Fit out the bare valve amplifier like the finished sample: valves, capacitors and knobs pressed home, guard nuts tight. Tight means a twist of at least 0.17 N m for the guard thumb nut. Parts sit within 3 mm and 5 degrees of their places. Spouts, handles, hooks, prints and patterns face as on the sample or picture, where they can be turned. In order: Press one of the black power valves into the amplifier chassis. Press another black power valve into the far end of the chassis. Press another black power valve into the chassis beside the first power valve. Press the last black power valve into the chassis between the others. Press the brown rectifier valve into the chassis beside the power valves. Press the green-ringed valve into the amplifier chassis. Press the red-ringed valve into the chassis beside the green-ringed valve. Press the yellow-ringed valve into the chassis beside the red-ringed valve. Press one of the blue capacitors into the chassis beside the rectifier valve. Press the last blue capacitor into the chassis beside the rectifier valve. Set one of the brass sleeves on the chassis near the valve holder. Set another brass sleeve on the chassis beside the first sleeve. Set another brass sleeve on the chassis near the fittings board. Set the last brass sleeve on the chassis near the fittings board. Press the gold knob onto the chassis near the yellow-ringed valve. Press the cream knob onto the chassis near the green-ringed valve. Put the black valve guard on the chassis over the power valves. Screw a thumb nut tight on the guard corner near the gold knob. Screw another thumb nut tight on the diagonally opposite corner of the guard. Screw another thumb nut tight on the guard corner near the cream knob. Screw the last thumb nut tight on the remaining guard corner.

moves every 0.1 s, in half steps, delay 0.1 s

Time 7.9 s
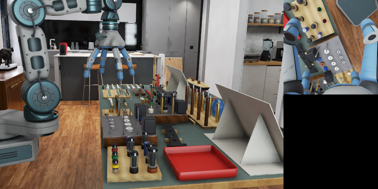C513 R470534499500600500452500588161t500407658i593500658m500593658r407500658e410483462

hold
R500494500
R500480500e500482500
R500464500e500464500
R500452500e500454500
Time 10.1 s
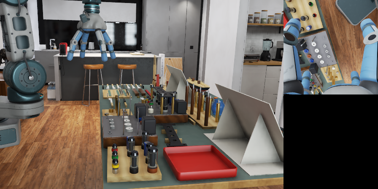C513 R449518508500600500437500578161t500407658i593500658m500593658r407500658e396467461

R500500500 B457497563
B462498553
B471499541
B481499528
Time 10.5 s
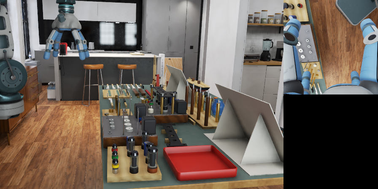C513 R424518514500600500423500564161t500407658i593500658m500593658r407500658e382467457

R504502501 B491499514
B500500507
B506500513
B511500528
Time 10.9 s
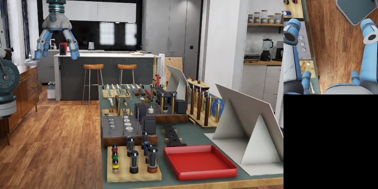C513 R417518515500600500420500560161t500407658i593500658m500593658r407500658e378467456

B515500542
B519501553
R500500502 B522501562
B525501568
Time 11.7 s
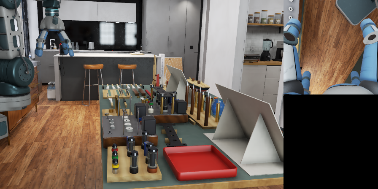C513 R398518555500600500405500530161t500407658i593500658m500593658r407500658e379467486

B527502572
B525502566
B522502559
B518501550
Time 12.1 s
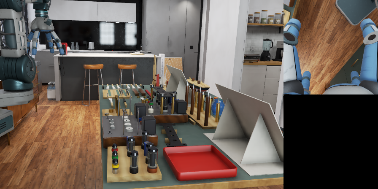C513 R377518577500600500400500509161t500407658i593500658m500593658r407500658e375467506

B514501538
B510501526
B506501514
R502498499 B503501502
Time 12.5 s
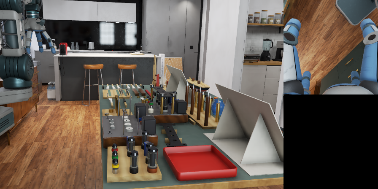C513 R364518587500600500400500496161t500407658i593500658m500593658r407500658e370467516

B503500492
B505500482
B508500473
R502502500 B511500464
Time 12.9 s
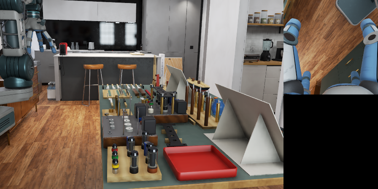C513 R366518588500600500400500498161t500407658i593500658m500593658r407500658e371467517

B513500455
B516500447
B518499441
B520499435
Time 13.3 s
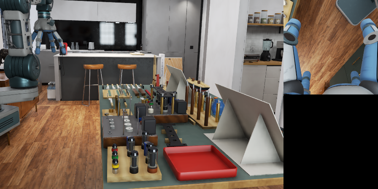C513 R380518589500600500401500510161t500407658i593500658m500593658r407500658e376467519

R502500500 B522499429
B523499425
B524498420
B525498418
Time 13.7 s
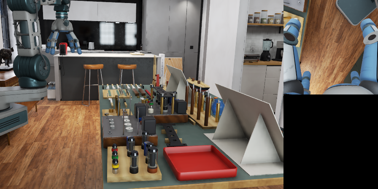C513 R403518589500600500405500531161t500407658i593500658m500593658r407500658e384467521

B526498418
B525498419
B525498419
B524498421
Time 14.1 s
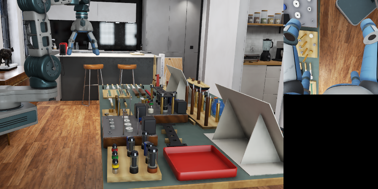C513 R429518582500600500415500553161t500407658i593500658m500593658r407500658e394467520

B523498425
B522498430
B521498436
B518499443
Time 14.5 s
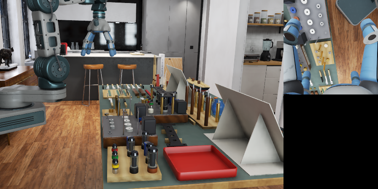C513 R451518569500600500430500571161t500407658i593500658m500593658r407500658e403467517

B516499451
B514499458
B511499465
R500500502 B508499475
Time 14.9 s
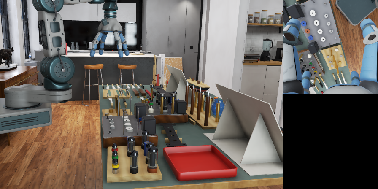C513 R465518558500600500442500581161t500407658i593500658m500593658r407500658e409467514

B505499484
B502499493
hold
hold
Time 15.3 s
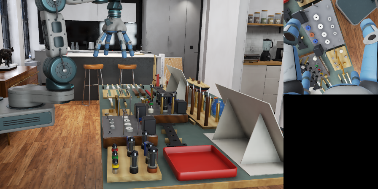C513 R469518554500600500446500584161t500407658i593500658m500593658r407500658e411467513

B500500500
R502502500500504500500
R504504499500514500500
R509508498500524500500
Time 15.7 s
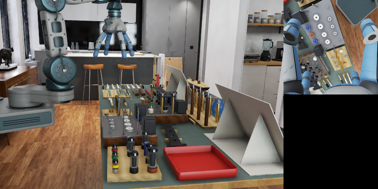C513 R469518554500600500447500585161t500407658i593500658m500593658r407500658e411467513

R511512496500534500500e509498498
R515516497500546500500e512498495
R517520496500556500500e513500497
R520524494500564500500e513500499
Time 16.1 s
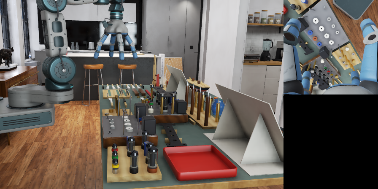C513 R472521553500600500470500595161t500407658i593500658m500593658r407500658e413467513

R522526495500570500500e515500499
R525528492500576500500e515500497
R525532490500582500500e517500498
R525532492500586500500e515500495
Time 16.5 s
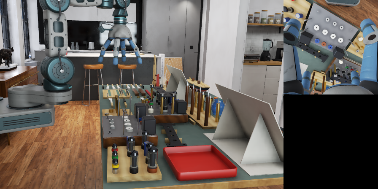C513 R476526552500600500521500598161t500407658i593500658m500593658r407500658e416467513

R523534489500586498500e515502495
R524534487500586498500e515504495
R521534489500586500500e515504495
R519534488502582500500e515502495
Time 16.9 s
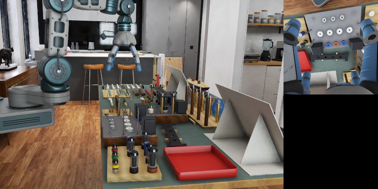C513 R481534550500600499575500567161t500407658i593500658m500593658r407500658e420467512

R517532488502576499500e512502495
R515530487500570498500e511504496
R513526491500564500500e511504496
R510524492500554500500e511504496
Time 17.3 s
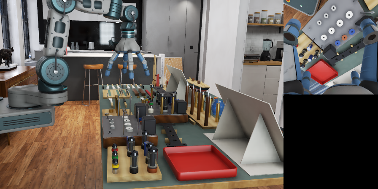C513 R485541547500600500599500516161t500407658i593500658m500593658r407500658e423468512

R510518492500544498500
R506514493500534500500
R505510497500522500500
R502506499500510500500
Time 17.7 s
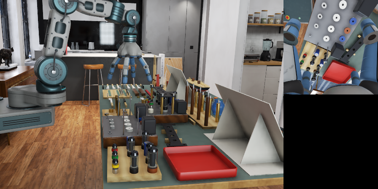C513 R487545545500600500598500481161t500407658i593500658m500593658r407500658e425469512

hold
hold
R500500500500500500500
hold
R503502495500496500500t500509500i491500500m500491500r509500500
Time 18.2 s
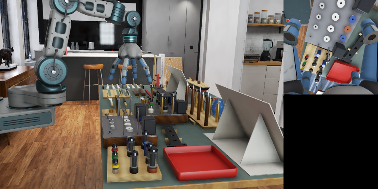C513 R487546545500600500597500476161t500407658i593500658m500593658r407500658e425469512

R509510480500482500500t500512500i488500500m500488500r512500500
R515516464500472500500t500511500i489500500m500489500r511500500
R519520457500466500500t500511499i490500499m500490499r510500499
R521520456500466500500t500511500i489500500m500489500r511500500
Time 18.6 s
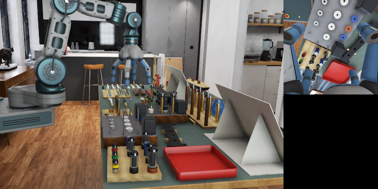C513 R489548541500600500599500488145t500418658i582500658m500582658r418500658e425469510

R521520456500466500500t500511500i489500500m500489500r511500500
R521520456500466500500t500512500i489500500m500489500r511500500
R519518455500466500500t500511500i489500500m500489500r511500500
R519520457500466500500t500511500i489500500m500489500r511500500
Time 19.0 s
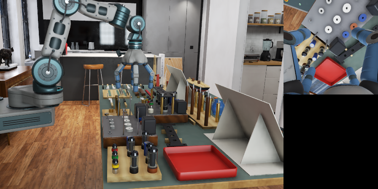C513 R494552532500600500599500513119t500432658i570500658m500570658r430500658e428470508

R520520458500466498500t500512500i489500500m500489500r511500500
R520520458500466498500t500512500i489500500m500489500r511500500
R519522457500466500500t500512500i488500500m500488500r512500500
R519526457500464500500t500512500i488500500m500488500r512500500
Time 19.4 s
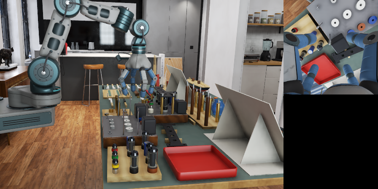C513 R498556523500600500593500538091t500448658i557500658m500557658r443500658e430471505

R520532458500464500500t500512500i488500500m500488500r512500500
R520538458500466500500t500513500i487500500m500487500r513500500
R520548458499466498500t500506500i487500500m500487500r513500500e523520481
R518562459499468498500t500506500i489500500m500489500r511500500
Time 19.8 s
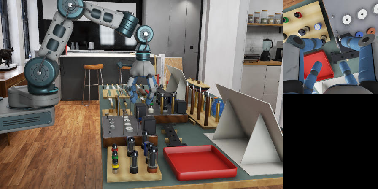C513 R502563513499600501580500561061t500463658i542500658m500542658r458500658e435474502

R515578464500472500500
R512584474500476500500t500504499i496500498m500496498r505500498
R508572485500486498500t500501500i498500500m500498500r502500500
R502550492500494498500i499500500m500499500r501500500
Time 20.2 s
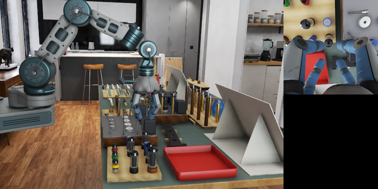C513 R505579506499600500565500576044t500469658i532500658m500532658r468500658e442480499

R499524498
hold
hold
hold
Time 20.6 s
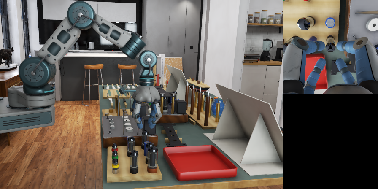C513 R506585505500600501563500578043t500469658i531500658m500531658r469500658e445482498

hold
R502518500498500500500
R502536500
R502546500
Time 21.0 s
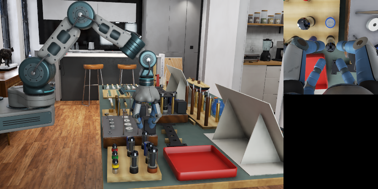C513 R506586505500600500563500578043t500469658i531500658m500531658r469500658e445482499

R502546500
R500540500
R500530500
R500516500
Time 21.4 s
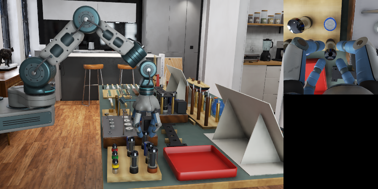C513 R506596505500600500563500578043t500469658i531500658m500531658r469500658e450486500

hold
hold
hold
Rt500506500i495500500m500495500r505500500
hold
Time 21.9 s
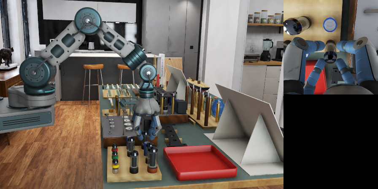C513 R506598505500600500563500578043t500469658i531500658m500531658r469500658e451487500

Rt500506500i495500500m500495500r505500500
Rt500506500i495500500m500495500r505500500
Rt500506500i495500500m500495500r505500500
Rt500506500i495500500m500495500r505500500
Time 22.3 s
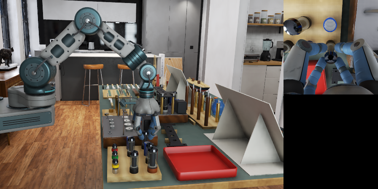C513 R506598505500600500563500578028t500477658i524500658m500525658r476500658e451487500

Rt500501500i495500500m500499500r505500500
Rt500508496i490500495m500489495r510500495
Rt500521488i471500483m500470482r529500483
Rt500531479i457500467m500456467r543500467
Rt500533477i454500462m500453462r546500462
Ri455500463r545500463
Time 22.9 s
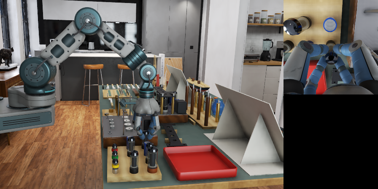C513 R506598505500600500563500578022t500481657i521500657m500522657r479500657e451487500

hold
hold
R500478500
R500452500
R500424500
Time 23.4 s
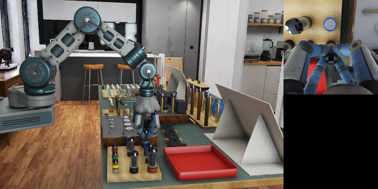C513 R506595505500600500563500578022t500481657i520500657m500522657r480500657e450486500

R500406500500502500500e458470494
R500396502e458472494
R494396507500504502500
R490398518500510502500
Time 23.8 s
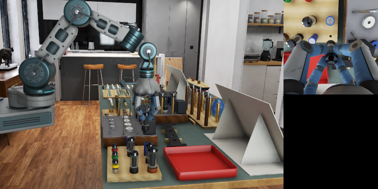C513 R506575505500600500564500577022t500481657i520500657m500522657r480500657e442480499

R482404531500518500500
R473420545500526500500
R464440557500532502500
R462464565500534502500
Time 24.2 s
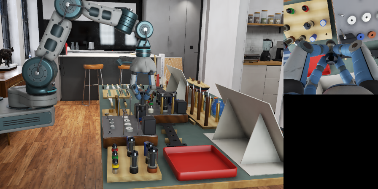C513 R501556513500600500575500567022t500481657i520500657m500522657r480500657e433473501

R460482564500536502500
R460502562500536500500
R463524561502534500500
R469554552502528500500
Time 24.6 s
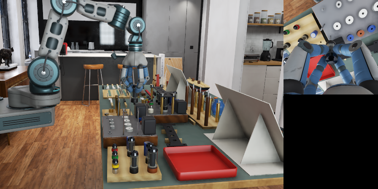C513 R493554526500600499589500545022t500481657i520500657m500522657r480500657e427470505

R476580540500522500500
R487594521500514500500t500531479
R494594509502506500500e535520510
R497578503502502500500
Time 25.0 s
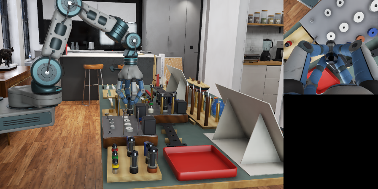C513 R489571533500600499595500532022t500481657i520500657m500522657r480500657e429471509

R498556500
R500528500
hold
hold
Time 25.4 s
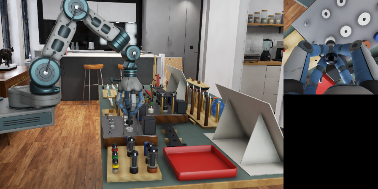C513 R488581534500600499595501531022t500481657i520500657m500522657r480500657e435474511

hold
R502506500
R500512498
R500514498
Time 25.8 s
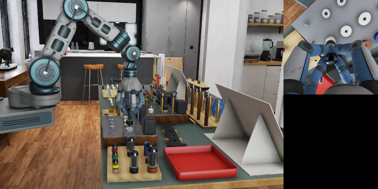C513 R488582534500600500595500531022t500481657i520500657m500522657r480500657e435474511

R500512500
R500512500
R498516500
R496518499
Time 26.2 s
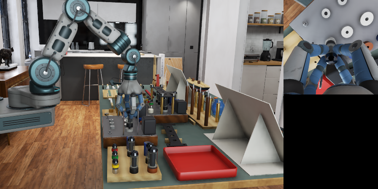C513 R488585533500600500595500531022t500481657i520500657m500522657r480500657e436475511

R496520499
R498524500
R498530500t500532478m500454463
R500530500
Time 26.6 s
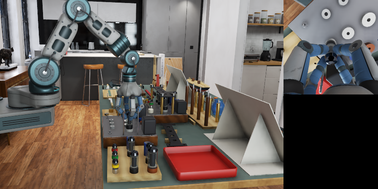C513 R488587533501600500595499531022t500481657i520500657m500521657r480500657e437475512

R500528500
R500518500
R500510500
R500504500
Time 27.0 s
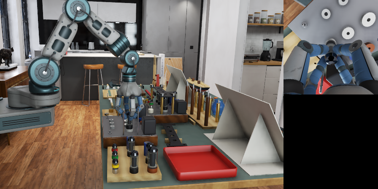C513 R488587533501600500595499531022t500481656i520500657m500521657r480500657e437475511

R500502500
hold
R500502500
hold
hold
R500500500
R500498500
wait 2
Rt500517491i474500485m500474485r526500485
Rt500499500i501500500m500499500r501500500
Rt500498500i502500500m500502500r498500500
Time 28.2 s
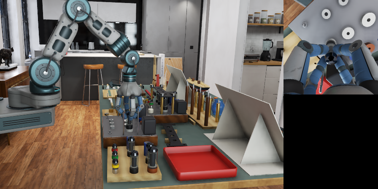C513 R488587533500600500595500531022t500481657i521500657m500522657r480500657e437475511

Rt500496500i504500500m500504500r496500500
Rt500494500i506500500m500506500r494500500
Rt500493500i506500500m500507500r494500500
Rt500495500i504500500m500503500r496500500
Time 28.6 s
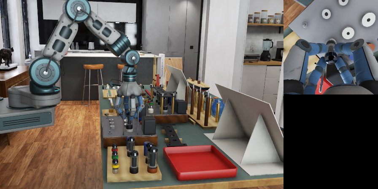C513 R488586533500600500595500531032t500476657i525500657m500526657r475500657e437475511

Ri501500500
hold
hold
R500468500t500498500i502500500m500501500r498500500
R500436498
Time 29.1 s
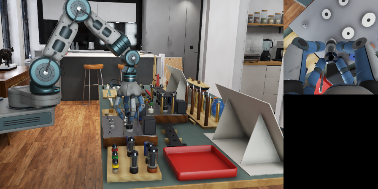C513 R488586533500600500595500531040t500471657i529500657m500529657r471500657e437475511

R501412488500496500500r498500500
R502406476500490500500m500501500
R503428451500480502500
R507460428500470502500
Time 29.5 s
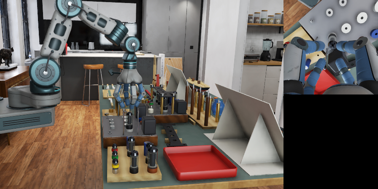C513 R488570531500600500594500534043t500469657i531500657m500530657r469500657e428471507

R509496410500464502500
R509520401500464500500
R508538399500462500500
R510546399498462500500e514516460
